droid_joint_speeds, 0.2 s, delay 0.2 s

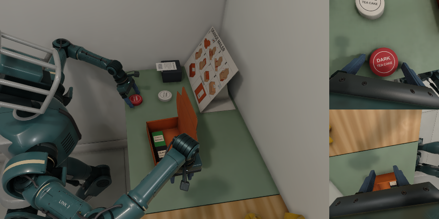R joints 110 47 -95 84 -73 97 -53, 510 -261 182, 1 11 -99, -100 -2 -1, 50. L joints 106 89 -115 125 79 -58 14, 406 343 20, 39 -18 -91, -41 -91 0, 102. Torso joints 256. Base. Camera 360 -712 991, 14 69 -71, 98 -19 1

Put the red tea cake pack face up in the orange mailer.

[0.00, 0.00, 0.00, 0.00, 0.00, 0.00, 0.00, 0.55, 0.00, 0.00, 0.00, 0.00, 0.00, 0.00, 0.00, 0.36, 0.000, 0.000, 0.000, 0.00]
